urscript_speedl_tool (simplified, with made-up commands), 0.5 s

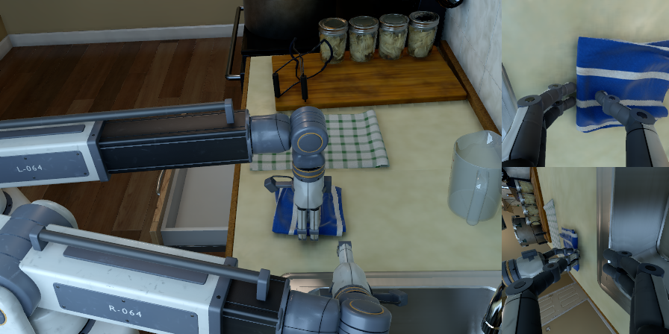R 110 710 605, 3 53 85, -3 85 -53, 50, tips 0 -34 145, 12 33 147, -12 33 146. L 68 758 771, 1 100 7, 12 -7 99, 26, tips 0 23 145, 12 -21 147, -12 -21 146. Camera 1693, -4 61 79, 100 7 0

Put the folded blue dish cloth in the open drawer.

right: speedl(in_tool([0.000, 0.000, 0.000, 0.00, 0.00, 0.00]), a=5)
right: rq_move(154)
right: set_thumb([0.000, 0.000, 0.000])
right: set_index([0.000, 0.000, 0.000])
right: set_middle([0.000, 0.000, 0.000])
left: speedl(in_tool([0.000, 0.001, 0.005, 0.00, 0.00, 0.00]), a=5)
left: rq_move(202)
left: set_thumb([0.000, 0.000, 0.000])
left: set_index([0.000, 0.000, 0.000])
left: set_middle([0.000, 0.000, 0.000])
